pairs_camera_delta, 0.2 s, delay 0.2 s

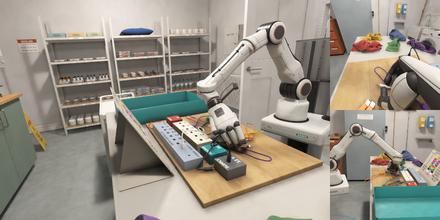R 321 140 713, 56 82 10, -22 26 -94, 5, tips 25 47 154, 25 86 157, 9 61 106, -14 57 94, -30 56 85. Base. Camera 388, -6 -96 -29

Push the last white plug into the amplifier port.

position x=+2 y=+15 z=+2 rotation rx=-0.2 ry=+0.1 rz=+0.5 grip=+1 thumb thumb_x=+0 thumb_y=+0 thumb_z=+0 index index_x=+0 index_y=+0 index_z=+0 middle middle_x=+0 middle_y=+0 middle_z=+0 ring ring_x=+0 ring_y=+0 ring_z=+0 little little_x=+0 little_y=+0 little_z=+0 | base forward=+0 left=+0 turn_left=+0.0
